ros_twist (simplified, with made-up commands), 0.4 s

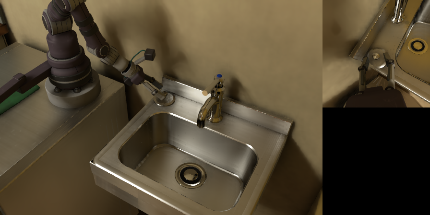R 275 83 912, 53 46 -72, 66 -75 0, 40. Camera 688 -552 1513, -40 63 -66, 85 53 -1

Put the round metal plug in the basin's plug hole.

twist: {linear: {x: 0.007, y: 0.010, z: -0.015}, angular: {x: 0.00, y: 0.00, z: 0.00}}
gripper: {position: 0.040}
